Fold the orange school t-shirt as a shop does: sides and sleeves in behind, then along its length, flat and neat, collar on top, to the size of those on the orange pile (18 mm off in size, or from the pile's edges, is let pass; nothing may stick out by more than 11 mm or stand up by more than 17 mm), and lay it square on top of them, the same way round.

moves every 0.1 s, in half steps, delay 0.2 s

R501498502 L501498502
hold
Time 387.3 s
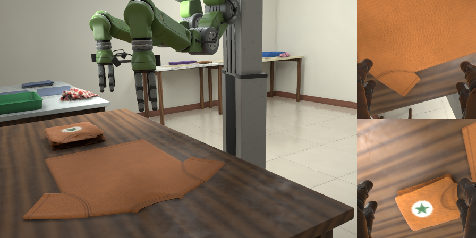C514 R424544586500600500516500401126t518426647i518574647m482574647r482426647e484496631 L473544489500600500484500599126t518574647i518426647m482426647r482574647e520502546

Re499498498 Le498512496
hold
R504500503
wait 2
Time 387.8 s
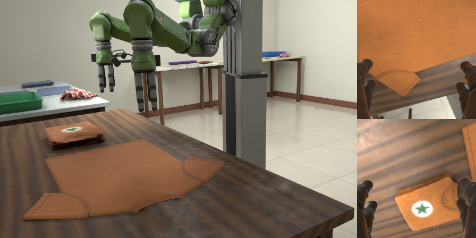C514 R424544586500600500516500401126t518426647i518574647m482574647r482426647e484496631 L473544489500600500484500599126t518574647i518426647m482426647r482574647e519504546

hold
B500501501
B500507503
B500516506
B501526509
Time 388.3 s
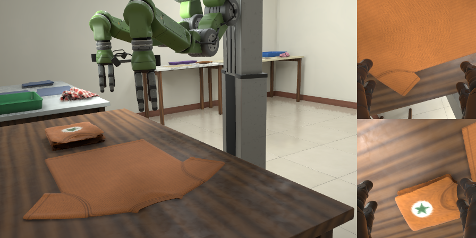C514 R424544586500600500516500401126t518426647i518574647m482574647r482426647e484496631 L473544489500600500484500599126t518574647i518426647m482426647r482574647e519504546

B501535513
B500543516
B500548519
B500552520
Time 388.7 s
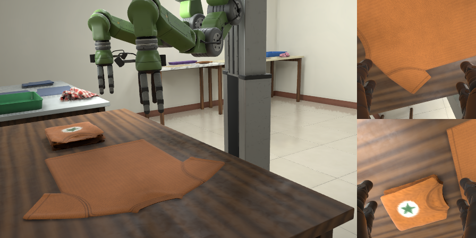C514 R426544570500600500519500402126t518426647i518574647m482574647r482426647e485496619 L479543474500600500481500598126t518574647i518426647m482426647r482574647e522504535

L504498503 B500555521
B500557522
B500557522
B500555521
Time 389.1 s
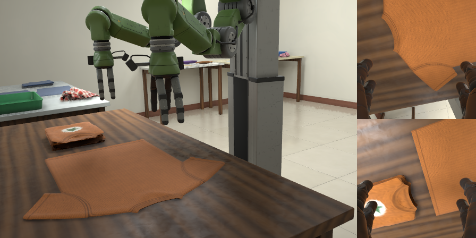C514 R433544539500600500525500403126t518426647i518574647m482574647r482426647e488496594 L491544447500600500475500597126t518574647i518426647m482426647r482574647e530504512

B501551519
B501545517
B500539515
B500531512
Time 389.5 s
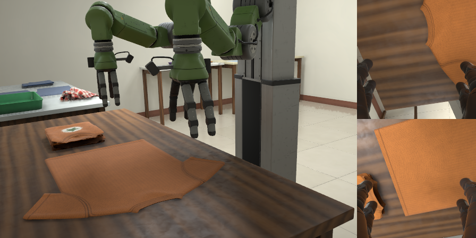C514 R441544509500600501531501405126t518426647i518574647m482574647r482426647e493496567 L505544421500600500469500595126t518574647i518426647m482426647r482574647e540504488

B500522509
B500513505
hold
hold
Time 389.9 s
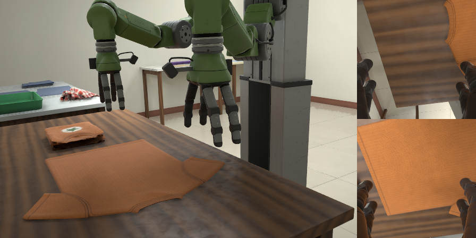C514 R446544494500600501534501406126t518426647i518574647m482574647r482426647e496496552 L513544408500600500466500594126t518574647i518426647m482426647r482574647e547504474

hold
hold
hold
hold
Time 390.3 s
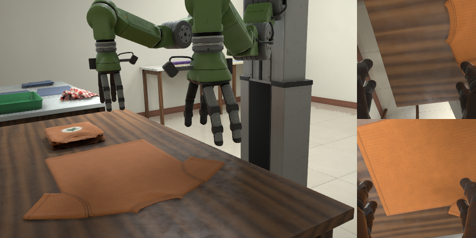C514 R446544494500600500534500406126t518426647i518574647m482574647r482426647e497496550 L513543408500600500466500594126t518574647i518426647m482426647r482574647e548504473

hold
hold
hold
R501500506t500502500i500499500m500499500r500501500 L497498506t500498500i500502500m500502500r500498500
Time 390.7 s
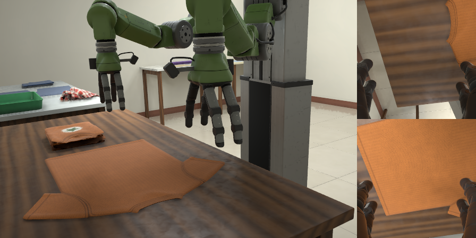C514 R446544493500600501534500406126t518426647i518574647m482574647r482426647e497496550 L513544408500600500466500594126t518574647i518426647m482426647r482574647e548504473

R501500506500498500500t500507500i500493500m500493500r500507500 L496500509500502500500t500493500i500507500m500507500r500493500
R500500509500496500500t500512500i500488500m500488500r500512500 L491502514500504500500t500488500i500512500m500512500r500488500
R500502513500494500500t500511500i500489500m500489500r500511500 L487504518500506500500t500489500i500511500m500511500r500489500e503494510
R502502517500490500500t500509499i500490499m500490499r500510499e503500505 L481506524500506500500t500491500i500511500m500511500r500489500e504494512
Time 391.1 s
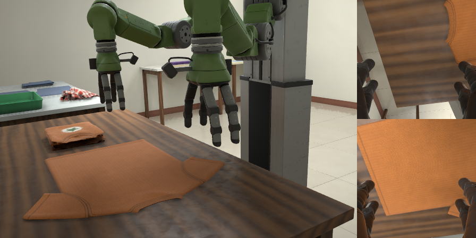C514 R446544494500600500535500406126t518429647i518571647m482571647r482429647e497496550 L512544409500600500466500594126t518571647i518429647m482429647r482571647e548504473

R502504521500488500500t500506500i500489500m500489500r500511500 L477508528500508500500t500494500i500511500m500511500r500489500
R502506526500488500500t500504500i500489500m500489500r500511500 L473510535500510500500t500495500i500511500m500511500r500489500
R502506529500486500500t500505500i500488500m500488500r500512500 L469512539500512500500t500495500i500511500m500511500r500489500
R503508532500482500500t500507500i500489500m500489500r500511500 L467514545501514502500t500494500i500511500m500511500r500489500
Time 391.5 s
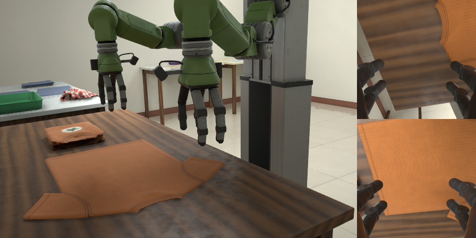C514 R446545498500600501542500409097t518443647i518555647m482555647r482445647e498496552 L507546414501600500472500596096t518557647i518445647m482445647r482555647e548503475

R502508533500480500500t500508500i500489500m500489500r500511500 L468514546499516503500t500492500i500511500m500511500r500489500
R504510537500480500500t500508500i500488500m500488500r500512500 L467516549499516503500t500491500i500512500m500512500r500488500e508516511
R505510538500478500500t500509500i500488500m500488500r500512500 L467520554500518500500t500491500i500512500m500512500r500488500e507516510
R505512540500476500500t500509500i500488500m500488500r500512500 L468520555500520500500t500491500i500512500m500512500r500488500e507516510
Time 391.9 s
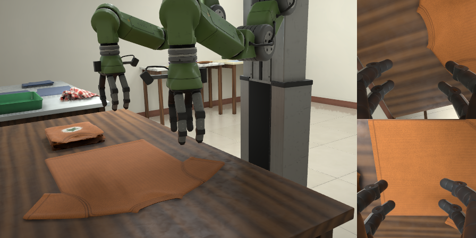C514 R447547505500600500554500416075t518451647i518542647m482542647r482458647e501497557 L500549424500600500483500599075t518549647i518458647m482458647r482542647e550505479

R507512539500474500500t500509500i500488500m500488500r500512500e520494525 L471520556501520502500t500492500i500512500m500512500r500488500e509516509
R508516541500474500500t500511500i500495500m500495500r500505500e522496524 L476522558503520501500t500490500i500505500m500505500r500495500
R501498502500500500500t500512500i500494500m500494500r500506500 L501498502500500500500t500488500i500506500m500506500r500494500
Rt500512500 Lt500488500
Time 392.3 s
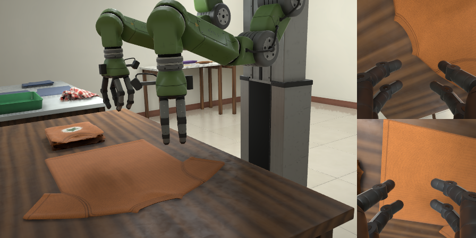C514 R448549513500600500569500428050t518462647i518528647m482528647r482472647e505498562 L493554436500600499498501600051t518539647i518472647m482472647r482528647e552509481

Rt500502499i500494499m500494499r500506499 Lt500498499i500506499m500506499r500494499
Rt500502499i500493498m500493498r500507498 Lt500498499i500507498m500507498r500493498
Rt500501499 Lt500498499
Rt500503500 L504498503i500504499m500504499r500496499
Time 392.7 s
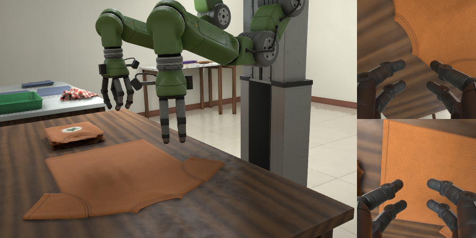C514 R447549512501600500567500426035t518473647i518524647m482524647r482476647e505498562 L494553434501600499496501600035t518527647i518476647m482476647r482524647e552509481

R504500503t500506499i500493498m500493498r500507498 L502500504t500494499i500507498m500507498r500493498
R502500504500498500500t500502501i500505502m500505502r500495502 L498502505500502500500t500500501i500496501m500496501r500504501
R502502508500496500500t500501501i500506502m500506502r500494502 L495504507500504500500t500499501i500494502m500494502r500506502
R501504511500494500500 L491506509500504500500
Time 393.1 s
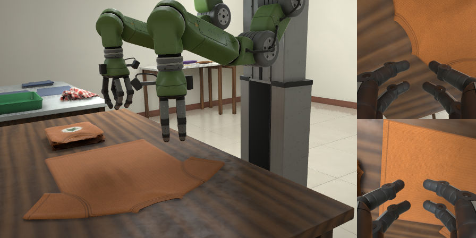C514 R448549512500600500567500426027t518475646i518518645m482518645r482482645e505498562 L494553434500600499496501600027t518525646i518482645m482482645r482518645e552509481

R503506514500490500500e506512508 L487508514500506500500i500496501m500496501r500504501e499500498
R501498502500500500500e499502498 L501498502500500500500
Rr500499500e498492496 Le501500502
hold
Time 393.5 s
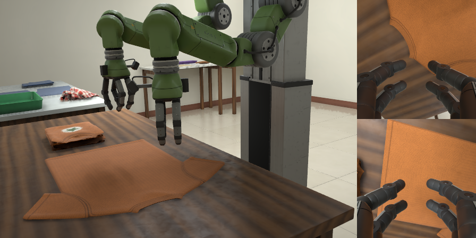C514 R448550514501600500571500430031t518476647i518523647m482523647r482477647e506499563 L491555436501600499500501600031t518524647i518477647m482477647r482523647e552509481

L503500501
hold
hold
L501500502
R501500502500498500500 L498498501500502500500
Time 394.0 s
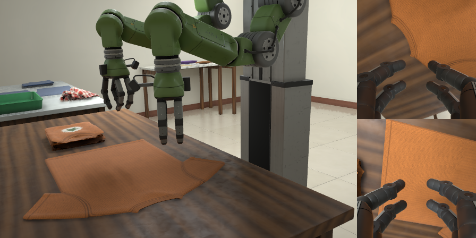C514 R447550513501600500569500428032t518476647i518523647m482523647r482476647e505498563 L492554435501600499498501600032t518524647i518476647m482476647r482524647e552509481

R496500502500496500500e496506497 L493498499500504500500
R491500500500494500500e493512495 L489498497500504500500e494502497
R487498500500492500500 L485498497500506500500
R482498500500488500500 L479498495500510500500
R480500501498486501500 L477498494500512500500
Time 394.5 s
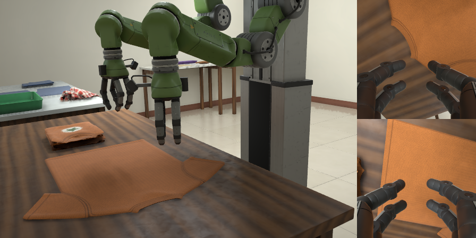C514 R447550513501600500571500429032t518476647i518523647m482523647r482476647e504499562 L491554435501600499500501600032t518524647i518476647m482476647r482524647e551509480

R478500501498484501500 L472498494500512500500
R475500500501482502500 L467498493499514503500
R470500500501480502500 L463498490499516503500
R468500499500478500500 L459498490500518500500
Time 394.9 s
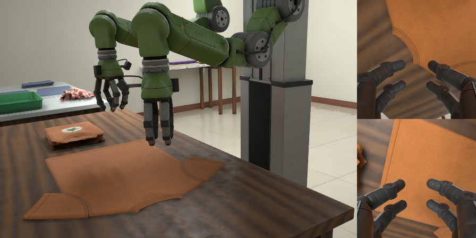C514 R442550513501600500578499438032t518476647i518523647m482523647r482476647e501499561 L485554433501600500509500600032t518524647i518476647m482476647r482524647e546509477

R465500498500476500500 L456498489500518500500
R462502497498476501500 L451496490501520502500
R462502497498474501500 L450496491499522503500
R461502498499472503500 L447498490498522501500
